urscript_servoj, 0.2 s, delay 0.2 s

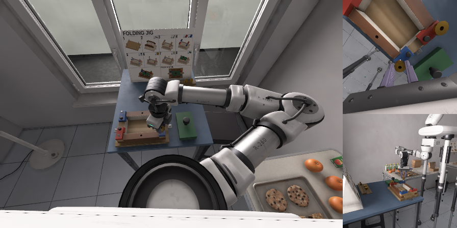R joints 62 94 -88 143 -87 88 -164, 527 53 109, 0 0 -100, 91 -41 0, 27. Torso joints 619. Base. Head 1 55. Camera 242 2 619, 58 1 -82, 2 -100 0
servoj([1.0744, 1.6335, -1.5444, 2.5041, -1.5099, 1.5325, -2.8555])
rq_move(192)
set_torso([0.619])
set_base([0.000, 0.000, 0.0000])
set_head([0.0223, 0.9578])

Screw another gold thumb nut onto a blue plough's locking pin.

servoj([1.0740, 1.6296, -1.5570, 2.5048, -1.5219, 1.5282, -2.8547])
rq_move(222)
